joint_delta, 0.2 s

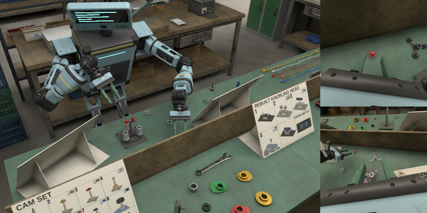R joints 96 37 -41 116 58 -98 -143, 561 -168 329, 66 25 -71, 36 -93 0, 46. L joints 93 32 -77 79 -121 46 21, 698 138 73, 59 -34 -73, -50 -87 0, 42. Torso joints 430. Base. Camera 1640 -552 1130, -69 41 -60, 51 86 0

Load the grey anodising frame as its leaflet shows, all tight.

R500500500501500500500500 L493481499463502483483500 B500500500
